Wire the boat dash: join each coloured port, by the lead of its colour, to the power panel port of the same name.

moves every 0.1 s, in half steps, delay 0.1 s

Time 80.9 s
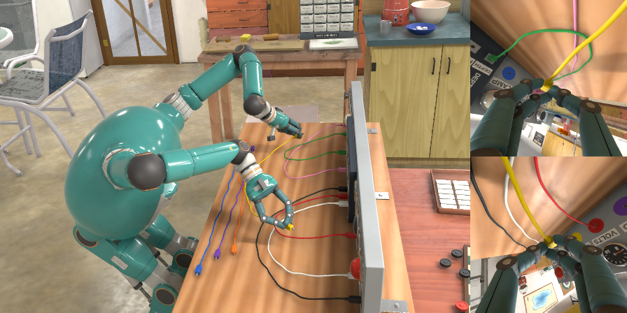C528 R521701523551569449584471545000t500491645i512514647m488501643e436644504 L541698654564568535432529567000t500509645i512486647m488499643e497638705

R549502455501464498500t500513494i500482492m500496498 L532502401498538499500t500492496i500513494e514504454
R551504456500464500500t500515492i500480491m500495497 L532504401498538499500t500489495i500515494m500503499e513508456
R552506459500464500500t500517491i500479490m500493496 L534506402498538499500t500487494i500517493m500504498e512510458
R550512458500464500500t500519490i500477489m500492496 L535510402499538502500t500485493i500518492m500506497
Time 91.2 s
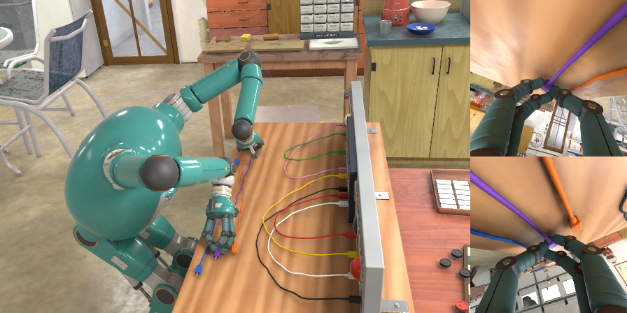C528 R471720524488569428586471458000t500492644i512514647m488498642e444646508 L498719675511568572405529487000t500510644i512486647m488500643e501641696

R523442506500468500500t500506498i500486495m500503502 L518440485500532500500t500494498m500501500
R537440508500464500500m500502501 L525436477500536500500
R549448512500464500500t500507497 L534442469500536500500
R559460514500464500500 L545454462499536502500e484476497
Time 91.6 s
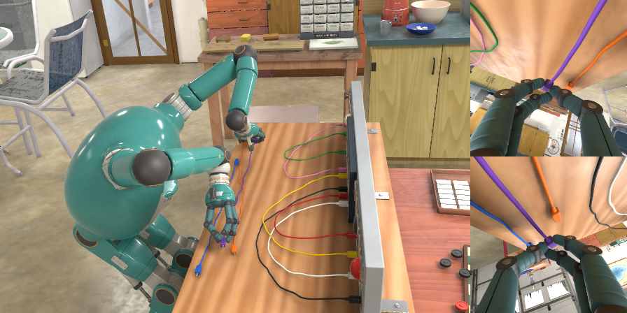C528 R477710525503569427593471477000t500491645i512514648m488501644e440642507 L502708672526569568405529507000t500510644i512486647m488499643e497635698

R565470514498462499500 L550464458500538500500
R569478515499462497500 L552474454500538500500
R571486516501464498500e502492505 L554484453500536500500
R573492516500464500500 L557492452500536500500
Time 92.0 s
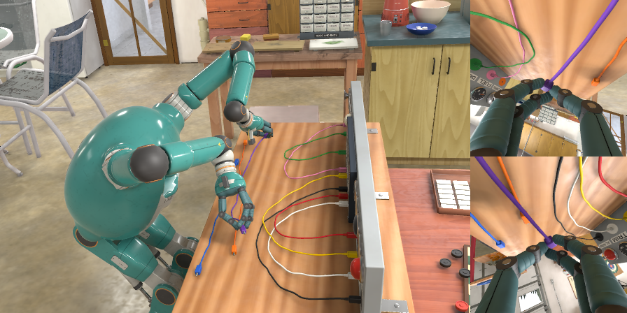C528 R491703528523568431596471503000t500490645i512514648m488501644e439640508 L513700662544569558410529533000t500510644i512486647m488500643e495632697

R573496516500462500500t500508496i500485494m500499499 L557496452500538500500
R571498516500462500500t500507497i500486494m500500499 L557498452500538500500t500491496i500514495m500503499
R571498516500462500500t500510495i500484493m500498499 L557498452498538499500t500494498i500512496m500501500e503504499
R573500516501462498500t500512494i500482492m500497498e507520492 L557500452498538499500t500491497i500514495m500502499e502504501
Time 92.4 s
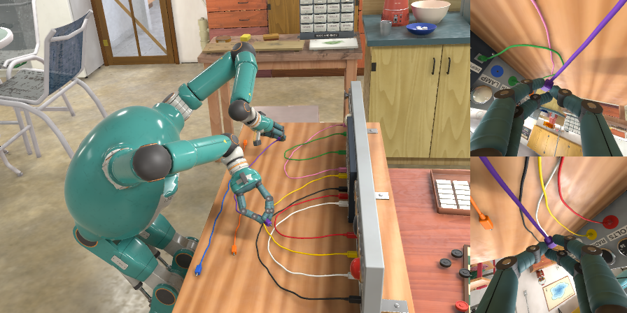C528 R507702532541569440591471529000t500490645i512514648m488501643e441640509 L525698651558568544423529556000t500510644i512486647m488500643e496633696

R573500516501462498500t500514493i500481491m500495498 L557502452500538500500t500489495i500515493m500504498e505508504
R571502514500464500500t500516492i500479490m500494497 L559504452500538500500t500486493i500517492m500506497e507512504
R573500514500462500500t500517491i500477489m500493497 L559504452500538500500t500485492i500519491m500507496e506512506
R573502514501462498500t500518490i500476488m500493496 L558504454497538501500t500483491i500521490m500508495
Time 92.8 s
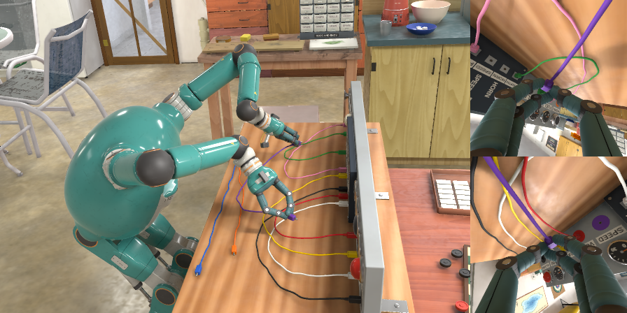C528 R524702536556569454579471553000t500491645i512513647m488499642e442643508 L538698640568568526442529576000t500509644i512487647m488501643e497634696

R573506514501462498500t500519490 L558506454497536501500t500483491
R573510514501462498500 L560510453498538499500t500482491i500522490m500508496
R572514512501464498500 L560516455500538500500
R571522509500464500500 L558522461500538500500e511524506
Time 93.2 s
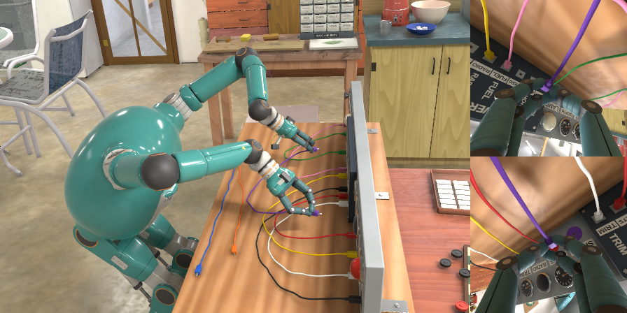C528 R540703539567568472561470574000t500492644i512513647m488498642e445646508 L551699629573569506465530589000t500509644i512487647m488502642e499639697

R565528507500464500500 L557530464498536499500e511524506
R549532504500472500500 L544534475498528499500
R534530501501482498500 L530532487500518500500
R517520499t500516492i500477489m500496498 L515522494500508500500t500485492i500521490m500506497
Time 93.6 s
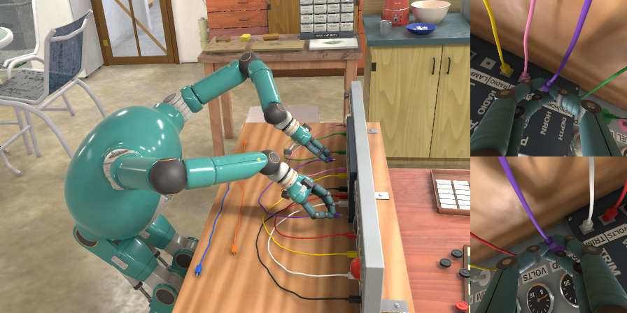C528 R554709541572569489541471586000t500492644i512513647m488498642e450651510 L563705621572568487488530595000t500509644i512487647m488503642e502644698

R504508499500498500500t500509496i500482492m500500501 Lt500491496i500517493m500501499
Rt500506498i500485494m500503502 Lt500495498i500514495m500499501
hold
R500500500 Li500513495
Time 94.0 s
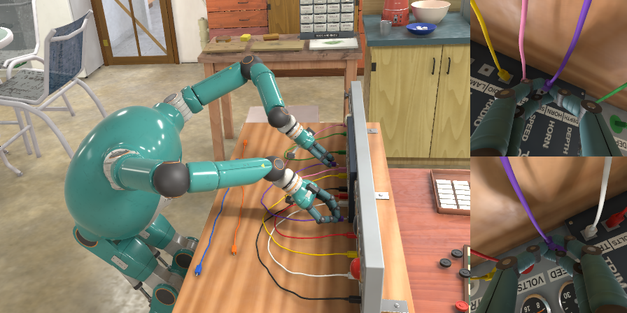C528 R556712541572568492538470588000t500491645i512513647m488499643e451652510 L565708620572568485492530595000t500510644i512487647m488502643e503646698

Lt500493497
L502500501
R510496497 L511498499
R518494496e513494513 L519498500
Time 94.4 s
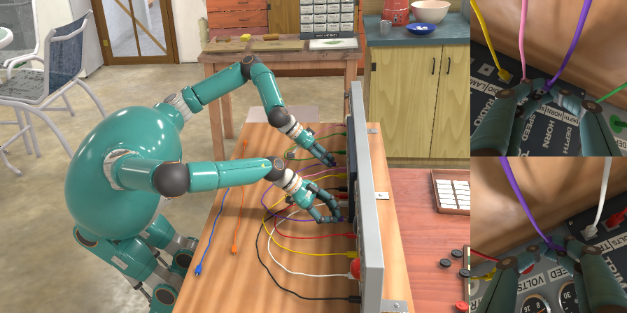C528 R556712541572568492538470588000t500490645i512513647m488500643e451652510 L565708620572568485492530595000t500510645i512487647m488501644e503646698

R523494495 L523498500
R523494495499500502500 L524500498499502502500
R518498496 L520500496
R516500497 L516500497
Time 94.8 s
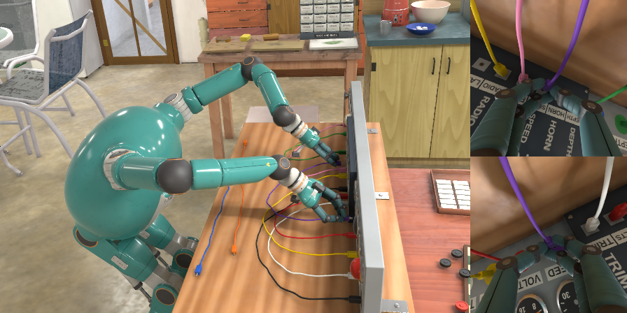C528 R561710540572569492538471588000t500490645i512513647m488500643e453652512 L570707620571569485492530595000t500510645i512487647m488501644e503647697

R511500498 L510500497
R509500499 L507500498
R511502499t500509496i500484493m500499499 L509502499t500492497i500514494m500501499
R511504499t500511495i500483493m500498499 L511504499t500489495i500515493m500503498
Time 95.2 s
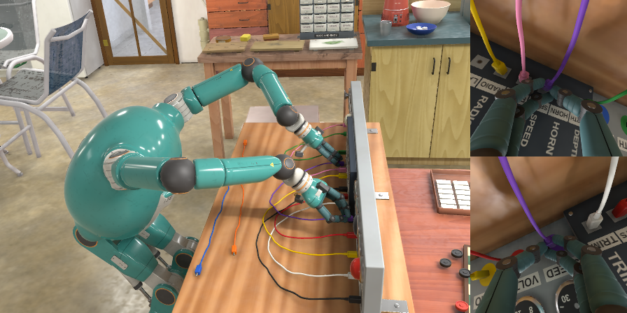C528 R563710540572569492538471588000t500490645i512513647m488500643e455652513 L572707620571569484492530595000t500510645i512487647m488501644e504648696

R513504498t500514494i500482492m500496498 L513504500t500487494i500517492m500504497
R516504497t500516492i500480491m500495497 L515504499t500485493i500518492m500506497
R518504496t500518491i500478490m500494497 L518504498t500483492i500520491m500507497
R520506496t500520490i500477489m500493496 L522506499t500481491i500522490m500508496
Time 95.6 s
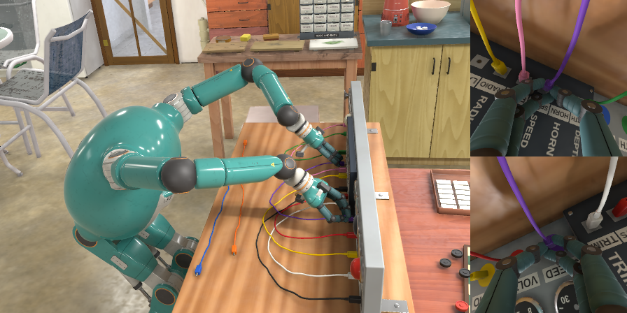C528 R563710540572569492538471588000t500490645i512512647m488498642e456653514 L573707619571569484492530595000t500510644i512487647m488502642e504648695

R522508497t500519490 L523508500
R522508497 L525510500t500480489i500519492
R525510496t500521488i500479491 L528512499
R527510494 L530512500
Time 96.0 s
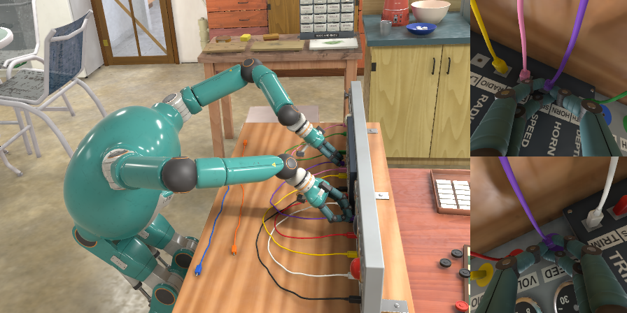C528 R564710540572569492538471588000t500491644i512512647m488497642e457653515 L573707619571569484493530595000t500509644i512487647m488504642e504649695

R527508494 L528510499
R525508496 L528510499
hold
hold
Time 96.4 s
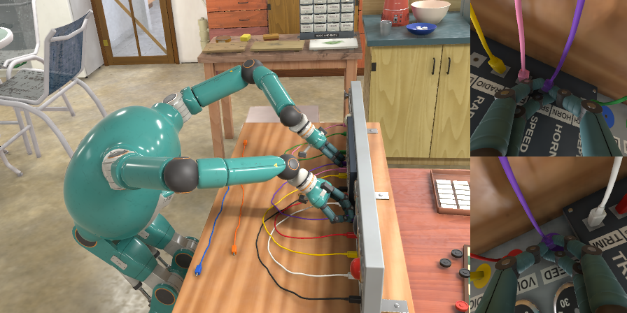C528 R566711539571570492538471588000t500491644i512513647m488497641e458654515 L575708619571569484493530595000t500508643i512487647m488504642e505650694

L525510500
hold
hold
L525510500
hold
L525510500501498498500
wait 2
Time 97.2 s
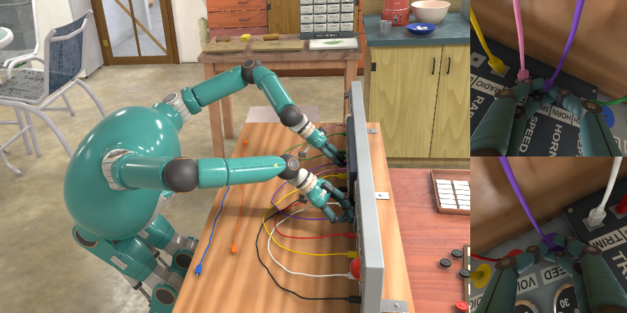C528 R566711539571570492538471588000t500491644i512513647m488497641e458654515 L575708619571569484493530595000t500508643i512487647m488504642e505650694

R514504496t500511495i500489496m500497498 L515504501t500490496i500511496m500503498e499496496
R504498499t500499500i500499500m500499500 L506498500t500499500i500501500m500501500e497490497
R500496500t500498500i500501500m500502500 L500496500t500501500i500499500m500499500e495488502
R496494501t500498500i500503500m500503500 L495492502t500502500i500497500m500497500
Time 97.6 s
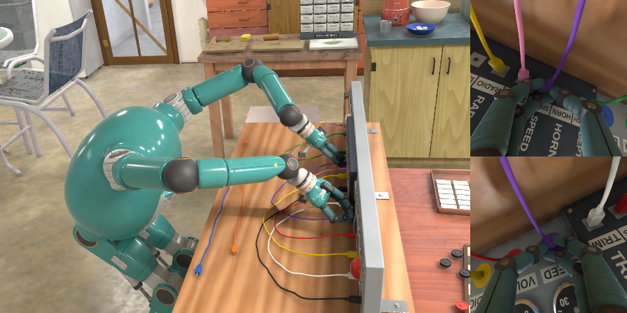C528 R565710539572569492538471588000t500489644i512513647m488497642e457653515 L574708619571569484493529595000t500510644i512486647m488503643e504648694

R489488501t500498500i500504500m500505501 L490486505t500503500i500496500m500496500
R483480501500502500500t500494500i500506499m500513502 L478478507500496500500t500506500i500495499m500488502
R468468502500512500500t500493501i500504500m500515504 L460470518500484500500t500506501i500496499m500485503
R453462501500522500500t500495501i500501500m500514504e477470494 L444466529500472500500t500505501i500499499m500485503
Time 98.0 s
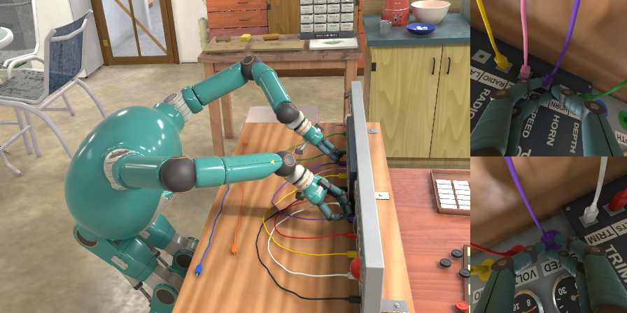C528 R563707539572569490540471587009t500485644i512518647m488505643e455652513 L571704621571569486490530595008t500514644i512481647m488496643e503646696

R443466500500528500500m500509503e476468496 L436472538500466500500t500503501i500501500m500489502
R442474497500530500500m500506502e479476495 L435480541500464500500t500502501m500494502
R440482496500532500500e482480496 L436486546503464499500m500497501
R439488494500532500500e484482497 L437488548503464499500
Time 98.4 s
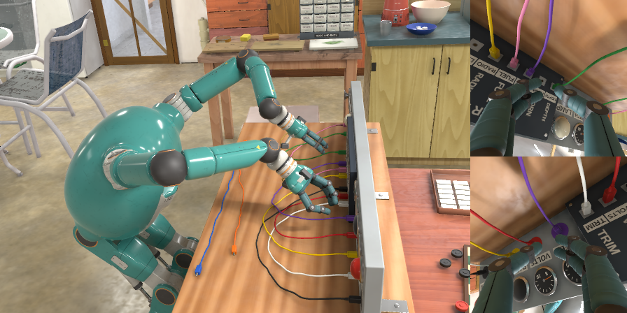C528 R550700539568569476557471577019t500481645i512518647m488516646e450646512 L557698629573568504467530589019t500518645i512481646m488483646e500640698

R437492493500530500500e486486497 L439494549500464500500t500501500m500499500
R437496493499530502500e489486501 L439496549500464500500
R437498491499532502500 L439498549502464501500
R437498491500532500500 L441498550502464501500
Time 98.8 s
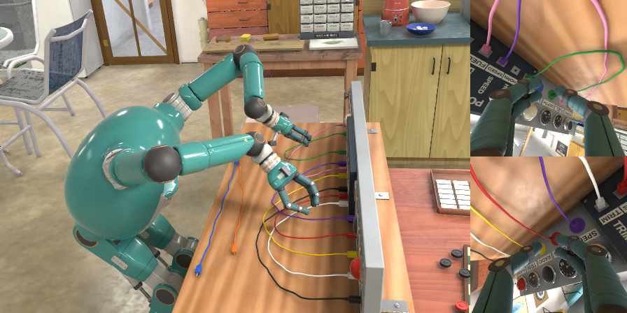C528 R536698537561569460573471562019t500481645i512518647m488517647e446642511 L543697641569568523444530577020t500519645i512482647m488482646e497636698

R439500492500530500500 L441500550500464500500e492488499
R439502492499530502500 L441500550500464500500e492488499
R437504491499530502500 L442502552502462501500e493490502
R437504491500530500500 L442504552502462501500e496494505
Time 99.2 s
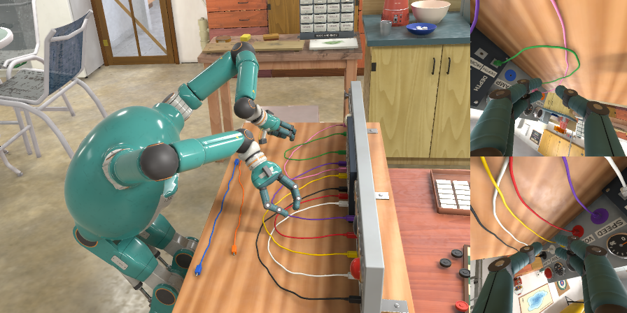C528 R522698535550568447585471543019t500481645i512518647m488518647e445641511 L530697652560568541426530560020t500519645i512482647m488482646e496633699

R438506489500532500500 L443504550500464500500e495496509
R440506490502532501500 L445504551500464500500e494494513
R440508490501530503500 L444506553502464501500
R441508488499530502500 L444506553502464501500
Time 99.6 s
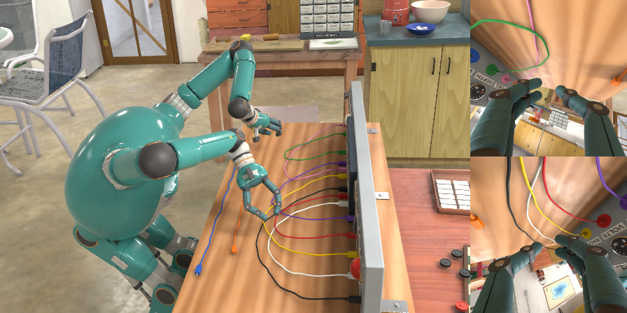C528 R508699533537569438593470522019t500481645i512518647m488518647e443639511 L517698664547568556412530537020t500519645i512482647m488482646e494632701

R441512488500532500500 L444510553500464500500
R441514488500532500500e499496502 L444512553500464500500
R443518489499530502500 L446514553500464500500
R444524489499530502500 L447518551499464502500
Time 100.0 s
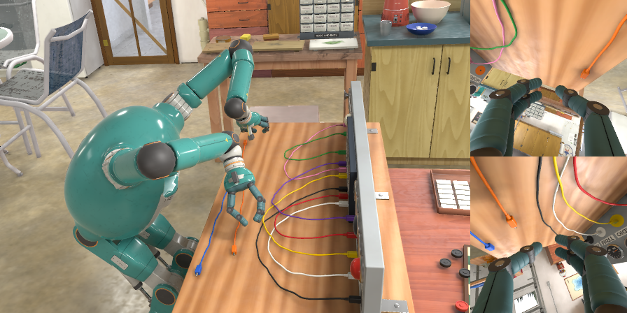C528 R495702530522569431596470500019t500481645i512518647m488518647e443639511 L504701676530568566405530512020t500519645i512482647m488482646e493632705

R448532491500530500500 L449526550499464502500
R455536491500530500500 L452532547502464501500
R468540493500528500500 L462538536502468501500
R482540496499522502500 L478540522500476500500
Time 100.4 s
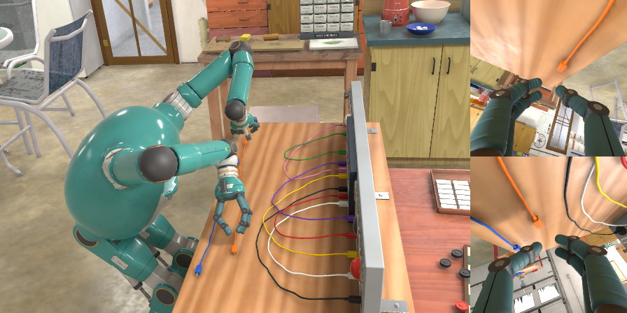C528 R483709528506569427593471479019t500481645i512518647m488518647e444641510 L493707687511568572405529487020t500519645i512482647m488482646e493636712

R494526498499512502500 L490528509500486500500
R498510499500506500500 L497512503
hold
hold
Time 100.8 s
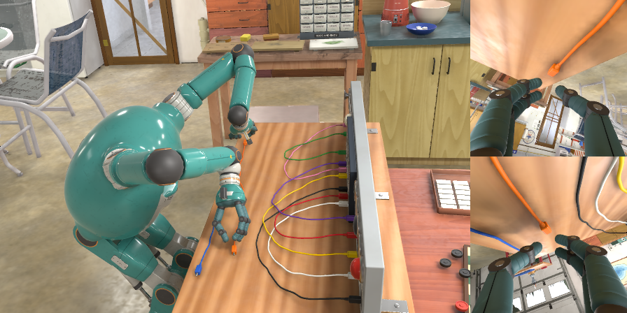C528 R482713527499568427591471471019t500481645i512518647m488518647e447644511 L491712689504568573407529478020t500519645i512482647m488482646e494639713

hold
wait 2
R501516496500498500500 L500516500500502500500e503500492
R503532492e504506499 L500532500500504500500
R500536494e508508501 L500534500
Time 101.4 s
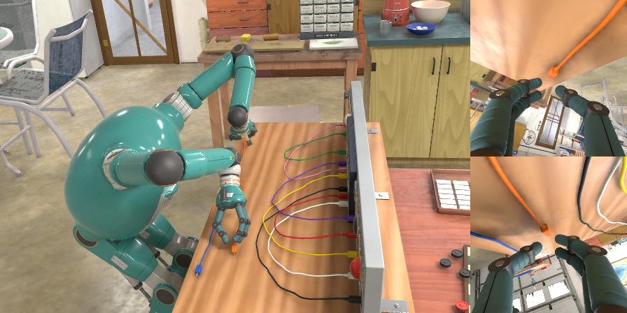C528 R482716527499568427591471472019t500481645i512518647m488518647e447645511 L491714689505568573407529479020t500519645i512482647m488482646e494639713

R501528498 L499528502
R500518500 L497516501
Rt500499500 L500506500
Rt500498501
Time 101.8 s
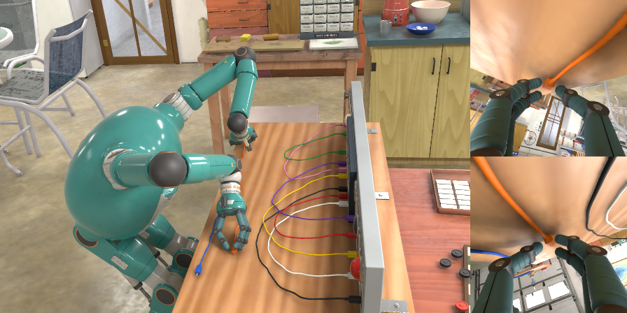C528 R482720526499568427591471472018t500483645i512518647m488518647e449646511 L491719689506568573406529480020t500519645i512482647m488482646e497641710

hold
Rt500502501i500495500m500496500 Lt500496500i500504500m500504500
Rt500503501i500494500m500495500 L500502500t500495500i500505500m500505500
R503506499t500503501m500495500 L500504500i500505500
Rt500504501i500494500m500495500 L501504498t500495500i500505500m500505500
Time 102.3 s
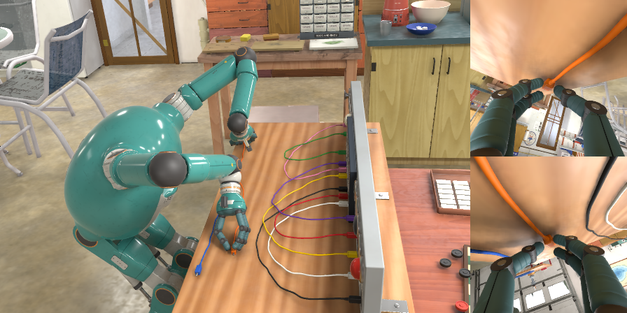C528 R482720526499568427592471472012t500485645i512514647m488514647e449646511 L491719689506568573406529480013t500516645i512485647m488485646e497641710

Rt500504501i500494500m500495500 Lt500496500i500505500m500505500
Rt500499500i500499499m500495500 L502502501t500498500i500502500m500505500
Rm500494500 L502502501t500501500i500500499m500505500
Rm500494500 Lm500505500
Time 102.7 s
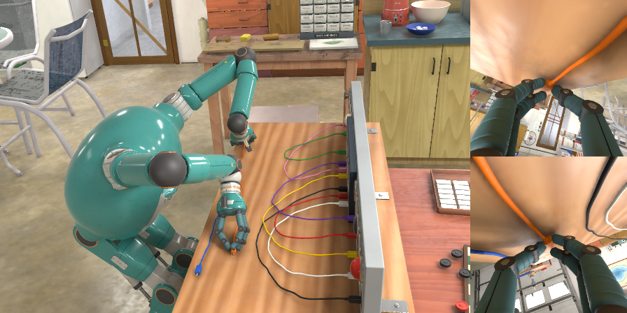C528 R482720526499568427591471472006t500487646i512513648m488509647e449646511 L491720689506568573406529480007t500513646i512487647m488491647e497642710

Rt500509497i500490497m500495497 Lt500499500i500502499m500502500
R500506500t500518493i500484494m500490494 Lt500491497i500508498m500505498
Rt500525488i500480492m500485491 Lt500483492i500515494m500511494
Rt500522488i500479491m500487493 Lt500481490i500517493m500513493
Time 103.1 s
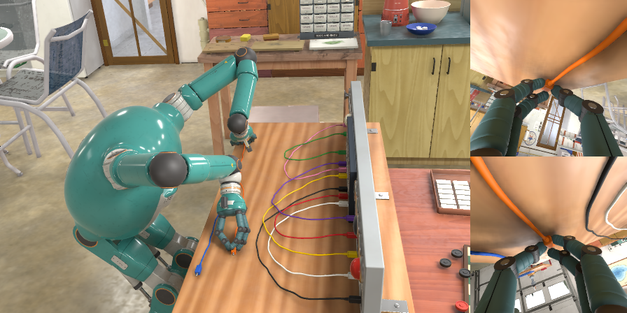C528 R482720526500568427591470472001t500490645i512512647m488503644e449647511 L491720689506568573406529480004t500512645i512487647m488494646e497642710

Rt500520489 Lt500481490i500519492m500512494
Rt500518490 Lt500482490i500521491m500509495
R503500499502498501500m500494497 L502500501500502500500t500484492i500520492m500506497
R504494501502496501500 L502494501500504500500t500483491i500521490m500506496
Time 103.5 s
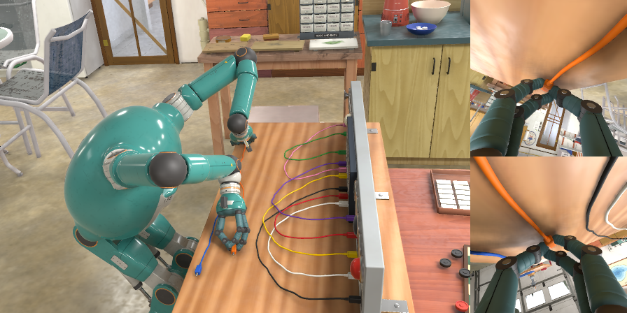C528 R482720527500568427591470472000t500492644i512513647m488498642e449647511 L491720689506568573406529480000t500509644i512486647m488502642e497642710

R510474514500490500500t500516492m500495498 L508476503500512500500t500484492i500520491m500505497
R524444536500478500500t500510495i500482492m500499500 L516450508500524500500t500490496i500516494m500501500
R536432555500472500500t500505498i500485494m500503501 L530436512499532502500t500495498i500513495m500498501
R545440566500470500500 L542438514499536502500
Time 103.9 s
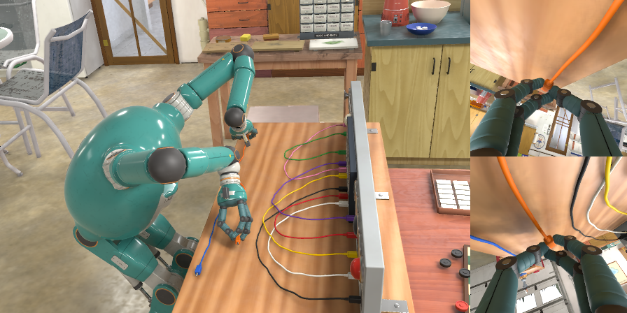C528 R486712532508569428594471483000t500491644i512514648m488499643e449644512 L494712690515569571405529493000t500509644i512486647m488501643e494639713

R553456573500470500500m500502501e529468550 L553448518500536500500
R556470576500470500500t500507497i500486494e534474554 L561458521500534500500
R558478579498470499500e536480555 L564468524500534500500
R557484581500468500500 L568480523500536500500t500492497m500501500
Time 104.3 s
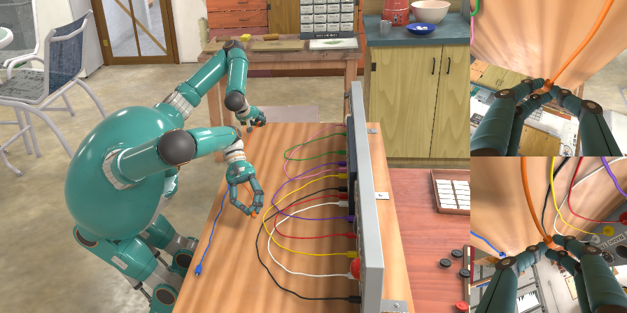C528 R498704548524569431596471505000t500490645i512513648m488501643e454637522 L506701694533569564406529518000t500510644i512486647m488500643e486638726

R559488581500468500500t500508497i500485494m500499500 L573488523500538500500t500490496i500515494m500502499
R560494579500470500500t500511495i500483493m500498499 L574492525500536500500t500492497i500513495m500501500
R560496579500470500500t500510495i500484493 L574496525500536500500t500490496i500515494m500502499e467546554
R561498582501468498500t500507497i500486494m500501500e528500554 L574500525500536500500t500488495i500517493m500504498e465546552
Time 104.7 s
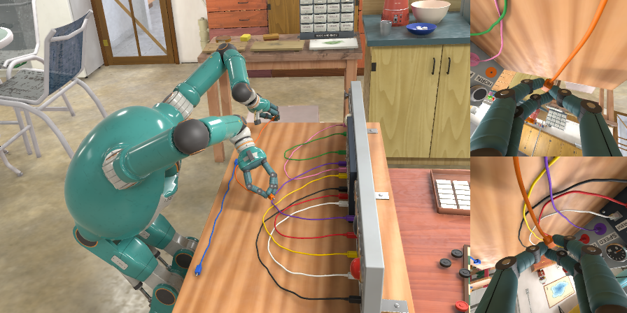C528 R511702566539569439592471527000t500490645i512513648m488500643e463636534 L523698700549569553414529542000t500509644i512486647m488500643e478644739

R559500581501468498500e525500551 L574500525500536500500t500486493i500519492m500505497
R560498579500470500500t500508497i500485494m500500501e524506548 L574500523498538499500t500484492i500521491m500507497
R560500579500470500500t500511495i500483493m500498499e524510548 L574504523498538499500t500483490i500523489m500508495
R559500581500468500500t500508497i500485494m500499500e522512548 L574504525500536500500t500483491m500507496
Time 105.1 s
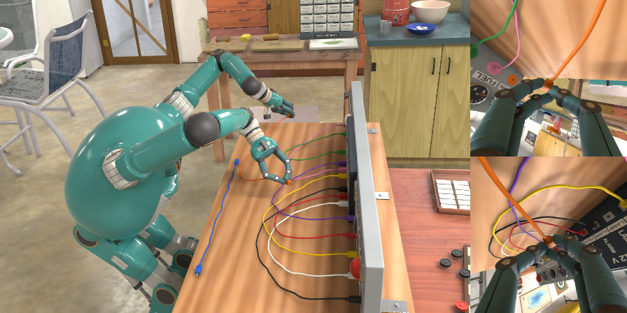C528 R525701584552569449584471547000t500490645i512513648m488501643e469636546 L540698705562569538429530563000t500509644i512486647m488502642e471652748

R561500582501468498500t500511495i500483493m500498499e519512544 L574502525500536500500t500482491i500524489m500507496
R560502578501470498500t500513494i500481492m500497498e519516544 L574504523497538501500
R560502578500470500500t500515493i500480491m500495497e517518542 L576506524497538501500
R561502580500468500500t500517492i500478490m500494497e517522542 L576508524498536499500
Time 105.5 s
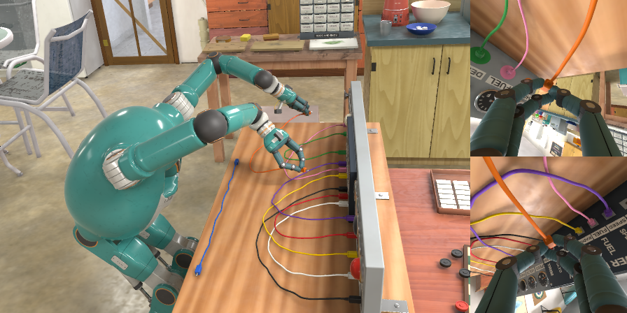C528 R539702602563568463570471565000t500491645i512513648m488500643e473639556 L556698710570569520448529580000t500508644i512486647m488502642e465657753

R562506578501468498500t500518490i500476488m500493496e517526542 L575512521498536499500
R565510577501468498500e517528544 L575514521498536499500
R566514573500468500500t500518490i500475488m500493496e517534544 L576518520500536500500
R567522569502468501500e516538541 L573528516500538500500
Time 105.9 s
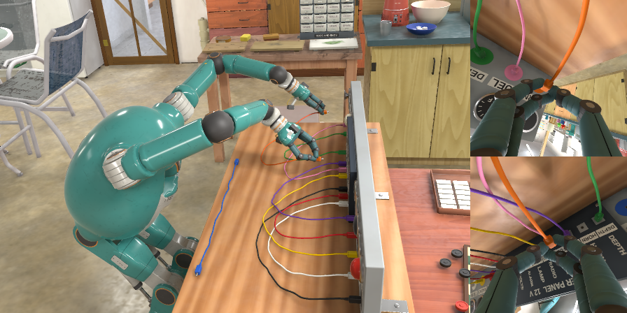C528 R553703619570568478553471580000t500492644i512513648m488498642e477645566 L573700715573569501471530591000t500508644i512486647m488502642e465657753

R561530557503474499500 L563532513498532499500
R547534535501482498500 L545530509498522499500
R528530516501488498500 L527524503500512500500t500485492i500523489m500506497
R513516505t500516492i500476489m500495498 L511514499500506500500t500491496i500519492m500501500
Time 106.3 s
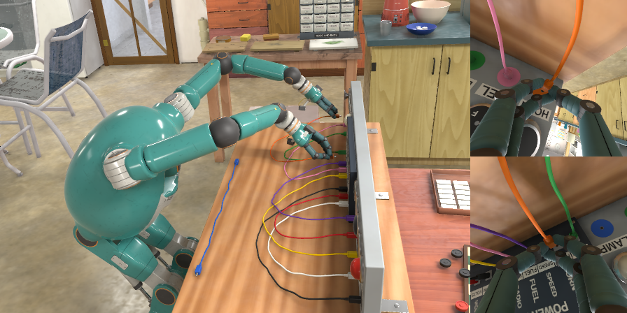C528 R565710630572568491539471587000t500492644i512513648m488498642e480654575 L585707718571569486490530595000t500508644i512486647m488502642e472656749

Rt500510496i500481492m500500501 L503506499t500495498i500515494m500498501
R500500500500500500500t500505498i500484494m500503502
Rt500506498
L499500497
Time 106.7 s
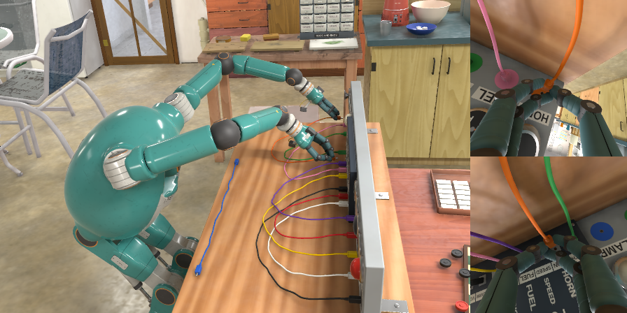C528 R566711630573568492538470588000t500490645i512513648m488500643e481656575 L586708717571568485492530595000t500510645i512487647m488500643e474656748

Rt500508497i500485494
hold
R504498499 L504498499
R514498496501500503500 L515496501501498498500
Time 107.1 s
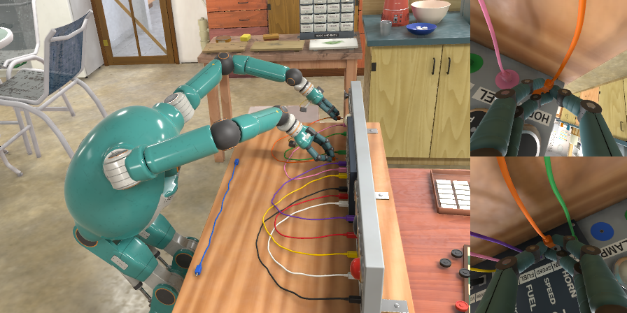C528 R566711630573568492538470588000t500489646i512513648m488500643e481656575 L586708717571568485492530595000t500510645i512487647m488500643e474656748

R522498493501498504500 L522494499
R525498494 L523494500500498500500
R523498495 L522496499
R518500498 L517498499
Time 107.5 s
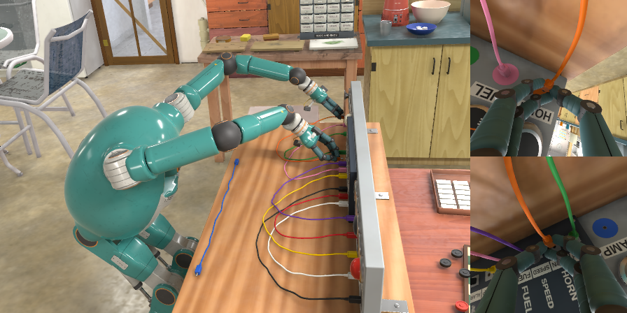C528 R570711629571570493538471588000t500489646i512513648m488500643e481658576 L591707717572568486491530595000t500510645i512487647m488500643e477656745

R513500498 L513500498
R511500498 L510502497
R510500497 L509502499
R510500497500500500500t500510496m500499500 L509502499
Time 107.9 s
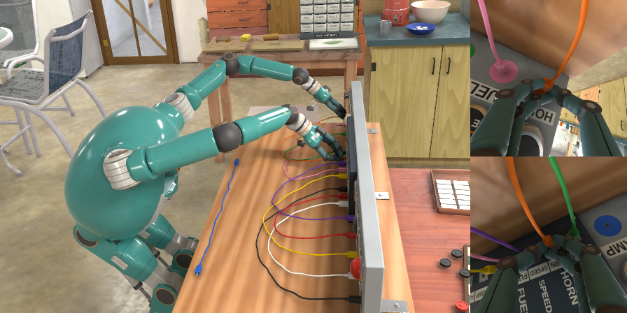C528 R573711629571570493538471588000t500489646i512512648m488500643e482659578 L593707717572568486491530595000t500510645i512487647m488500643e479656743

R512502496t500512495i500483493m500497499 L510504497t500492497i500515494m500501500
R514504496t500514493i500481491m500496497 L511504498t500489496i500516493m500503499
R516506495t500516492i500480491m500495497 L514504496t500487494i500518492m500504498
R519508494t500518491i500478490m500494497 L516504497t500484493i500519491m500505497
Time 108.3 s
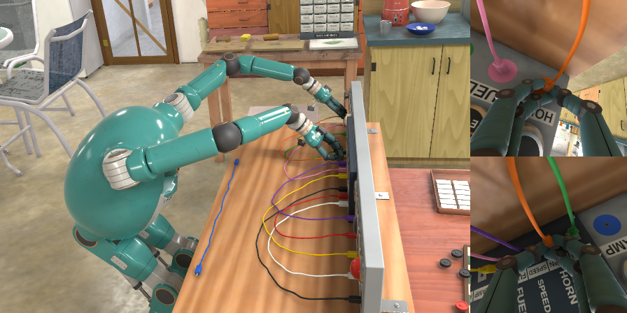C528 R573710629571570493537471588000t500490645i512512647m488499642e482660579 L594707717572568486490530595000t500510645i512488647m488501643e481656742

R520508492t500520490i500477489m500493497 L516504495t500482491i500521490m500506496
R522510491t500521489i500479491 L517506493t500481490i500522489m500507496
R525510489 L519506494
R527512488t500521489 L522508493
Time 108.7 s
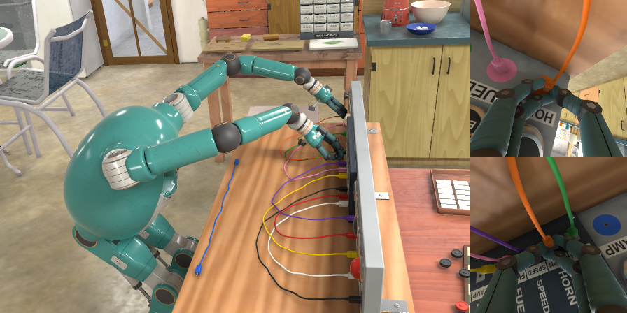C528 R574710629571570493537471588000t500491644i512513647m488497642e482661579 L595707717572568486490530595000t500510644i512488646m488503642e482656741

R530512487 L524508491
R527510488 L524508491t500479489i500520492
R528510486 L522506493
R528510486
